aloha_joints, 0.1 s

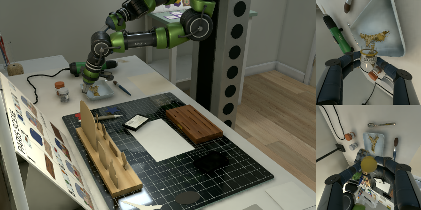R joints -25 -39 125 -49 -15 -114, 380 -99 170, 54 31 -79, -83 2 -56, 28, tips 0 -23 144, 12 22 146, -12 22 146. L joints -17 4 83 8 -66 -99, 493 -30 63, -4 -75 -66, 53 54 -65, 28, tips 0 23 145, 12 -22 145, -12 -23 146. Torso joints 702. Base. Camera 817 1213 634, -40 -78 -47, -89 46 0
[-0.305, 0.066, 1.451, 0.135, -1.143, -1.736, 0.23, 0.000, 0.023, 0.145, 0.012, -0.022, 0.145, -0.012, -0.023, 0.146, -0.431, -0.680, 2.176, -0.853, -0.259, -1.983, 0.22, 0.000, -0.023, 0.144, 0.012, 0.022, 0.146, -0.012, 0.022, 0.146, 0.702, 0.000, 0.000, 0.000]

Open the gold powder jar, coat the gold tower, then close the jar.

[-0.278, 0.057, 1.459, 0.148, -1.138, -1.767, 0.11, 0.000, -0.005, 0.132, 0.012, 0.000, 0.138, -0.012, -0.001, 0.138, -0.432, -0.680, 2.176, -0.854, -0.260, -1.981, 0.10, 0.000, 0.002, 0.134, 0.012, -0.001, 0.137, -0.012, 0.000, 0.137, 0.702, 0.000, 0.000, 0.000]
